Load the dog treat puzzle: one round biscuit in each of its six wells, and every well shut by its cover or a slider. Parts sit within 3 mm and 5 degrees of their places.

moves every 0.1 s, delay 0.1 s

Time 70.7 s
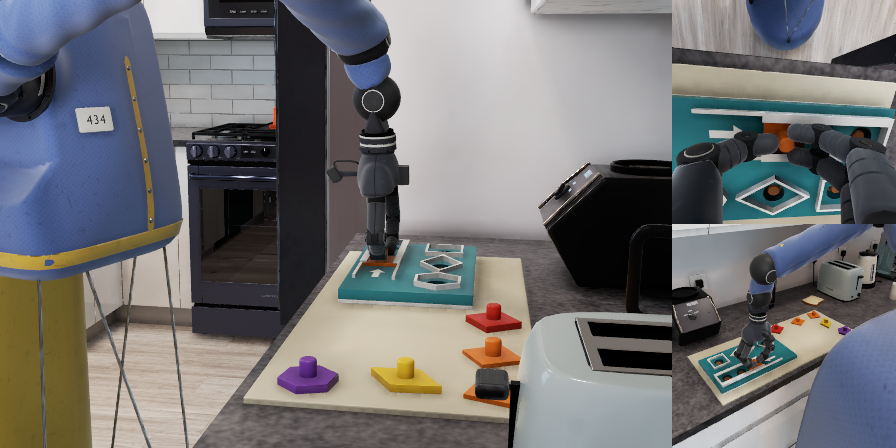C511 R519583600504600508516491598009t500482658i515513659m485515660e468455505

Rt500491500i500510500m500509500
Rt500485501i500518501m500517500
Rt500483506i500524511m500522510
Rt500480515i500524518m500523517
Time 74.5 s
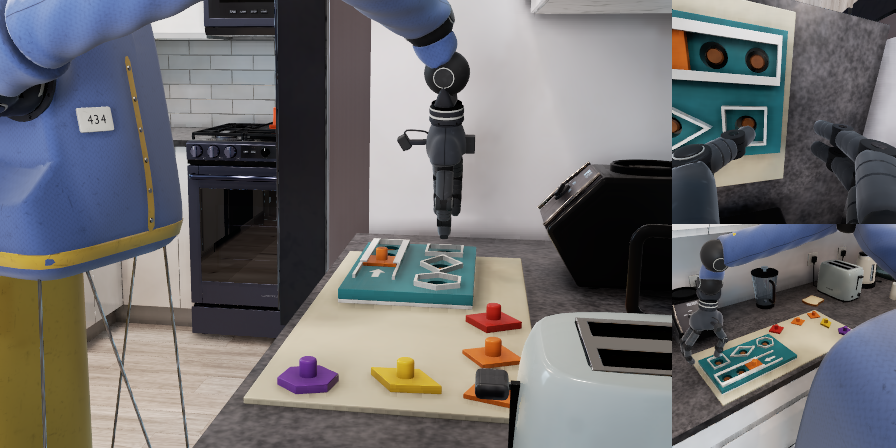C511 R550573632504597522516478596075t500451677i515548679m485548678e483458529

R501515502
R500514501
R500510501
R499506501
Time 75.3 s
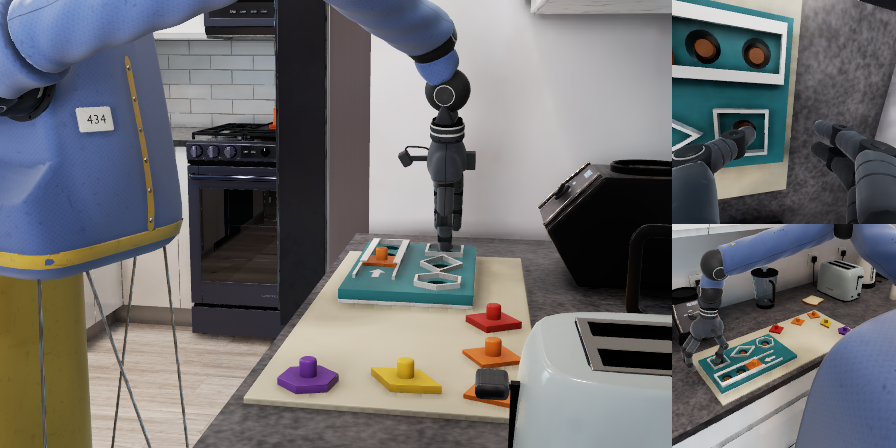C511 R551580632504598522516478596075t500451677i515548679m485548678e485463529

hold
R499501500501500500500
R499501498
R499500497t500498500e499501496
R499500496e499500497
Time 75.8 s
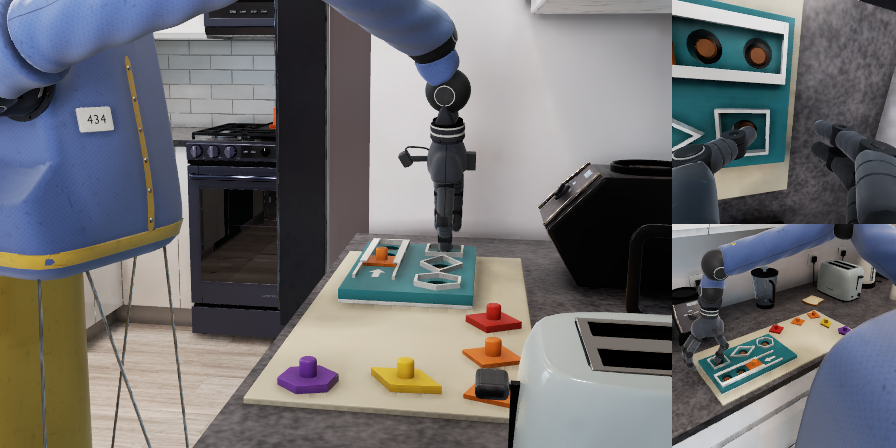C511 R551580631504597522516478596074t500452677i515548679m485548678e484463529

Rt500497500
hold
R499496501
R499490501t500497500
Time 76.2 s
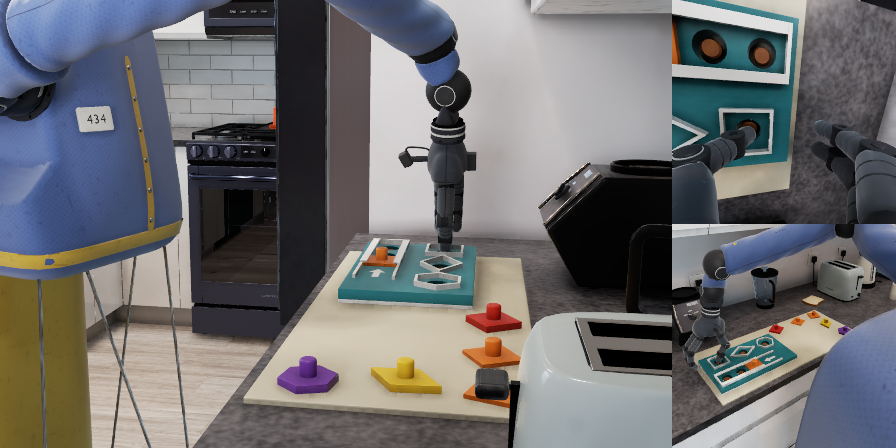C511 R551580631504597522516478596075t500451676i515548679m485548678e484462528

R500483501t500499500
R500480501t500501500
R499484501
R499491502
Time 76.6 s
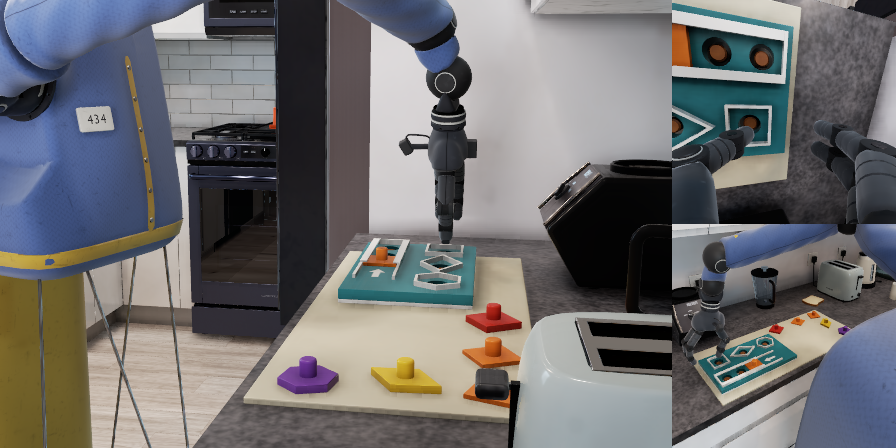C511 R551573630504597522516477596076t500449676i515548679m485548678e483460527

hold
hold
hold
hold
R499499493t500504497i500496496m500496496
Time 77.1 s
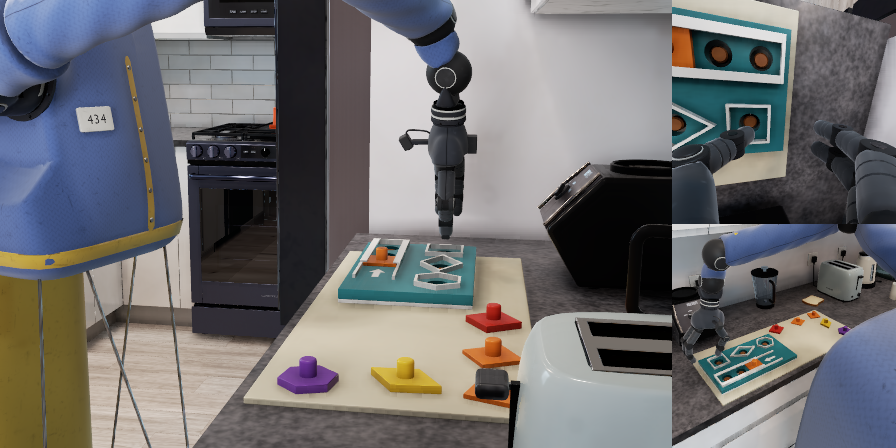C511 R551572630504597522516477596076t500450676i515548679m485548678e482459527

R499499483t500510490i500488484m500488484
R499498468499498500500t500512484i500488483m500487482e490496482
R499498457498496501500t500512485i500489486m500489487e486492478
R498499450498495501500t500509491i500490494m500490495e485493476
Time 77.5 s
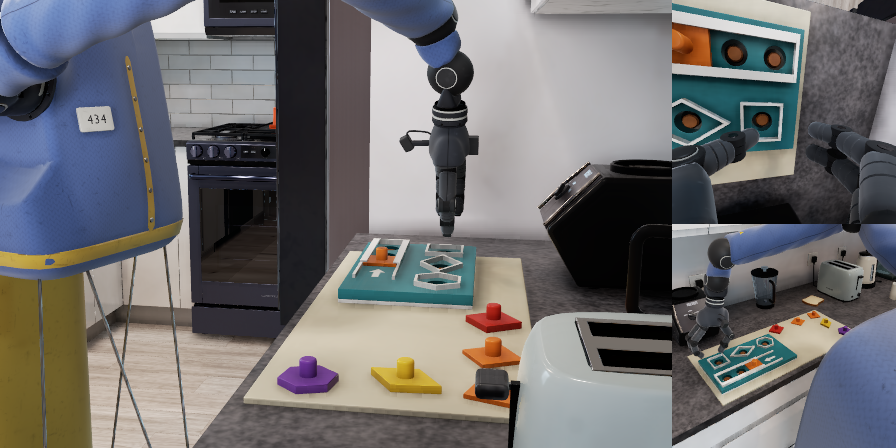C511 R551572621503598522514478596051t500461665i515536664m485535663e478456520

R498499448498494500500i500489498m500489499e484494475
R499499448497494500500t500503499i500489499m500489499e483493476
R499498449497494500500t500504500i500495500m500495500e484494479
R498499449497494501500t500505500i500496500m500496500e485495480
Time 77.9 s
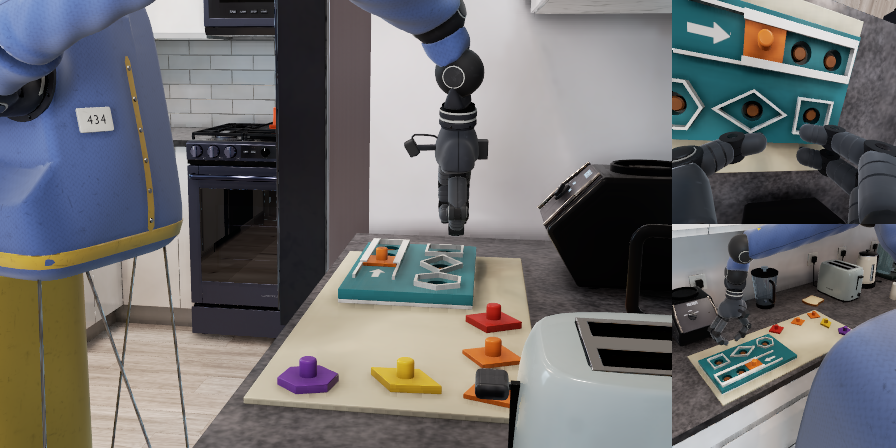C511 R550572601502598520507480598034t500469658i515525660m485525660e472454512

R499499448497494500500t500508500e484493481
R499499447497494500500t500505500e485493483
R498499448497493500500t500504500e485494484
R498499448497494500500t500499500i500498500m500499500e486495485
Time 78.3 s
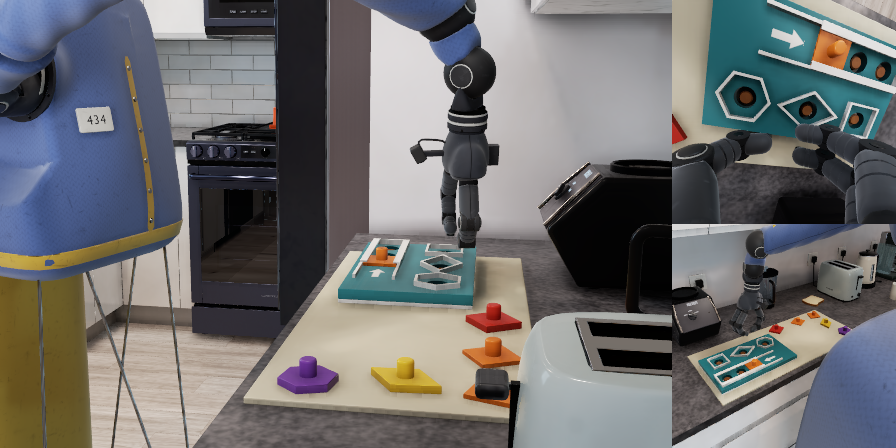C511 R550572578500599517498483599023t500476658i515521660m485521660e465451503

R498500448497494500500t500501499i500497499m500497499e487496487
R499500448497494500500i500499500m500499500e488496488
R499500448497494500500t500502500i500501500m500501500e489497489
R498500448497494500500e489497489
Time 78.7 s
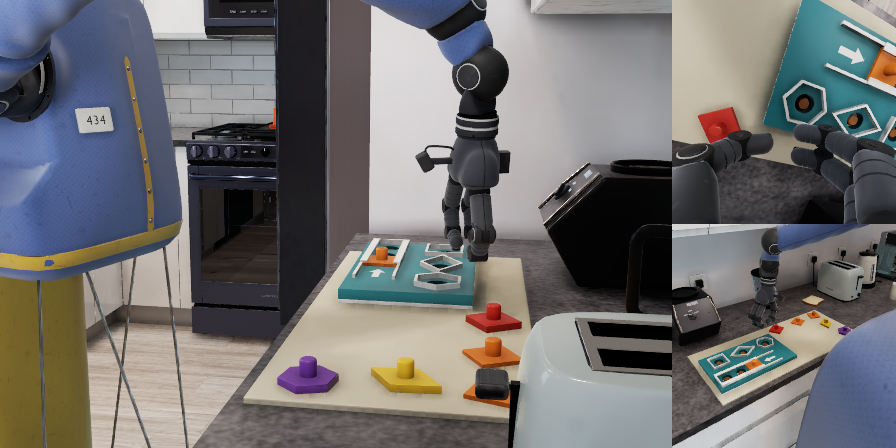C511 R549573555499599514489486598020t500476658i515519660m485519660e458448496

R498501448497494500500e490498490
R499501448497494500500e491499491
R498502449497494499500e492507487
R498504448497494499500e492515482
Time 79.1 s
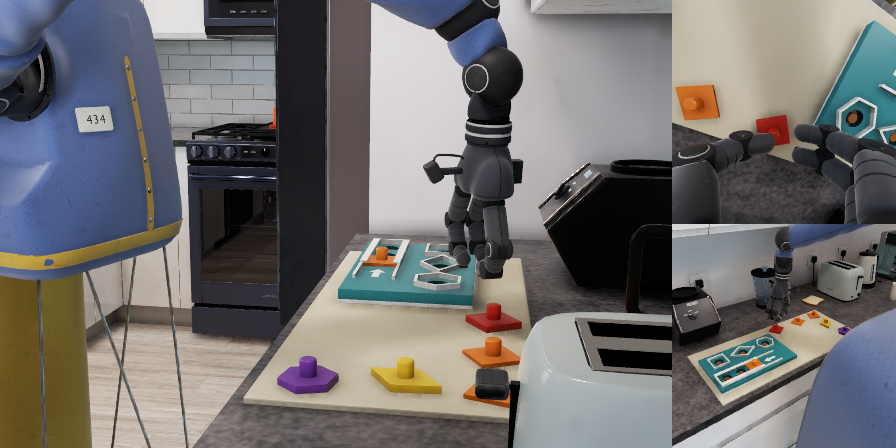C511 R549573532498599511480489597021t500478658i515521660m485521660e452446491

R498506448497494500500e493521480
R498507451497495500500e495522482
R498509457497496499500
R499512469
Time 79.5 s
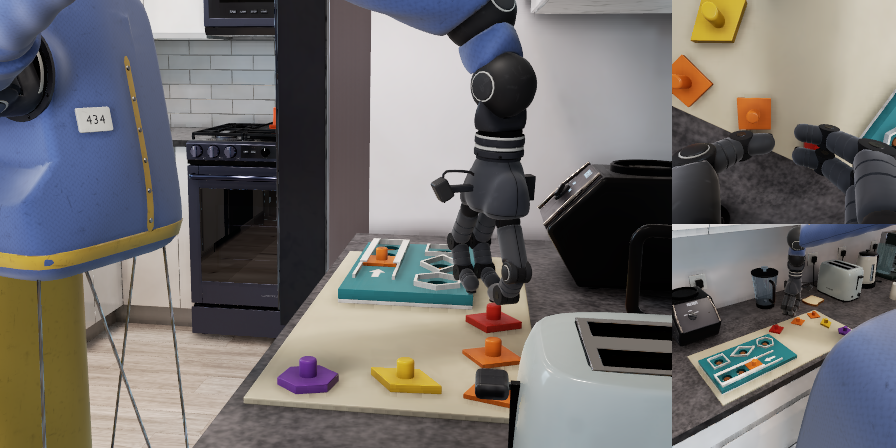C511 R549577508498600507471492595021t500478658i515521660m485521660e447454481

R499512481498499500500e502517493
R499509493e504519494
R500505499e503516495
R500501501e503510498
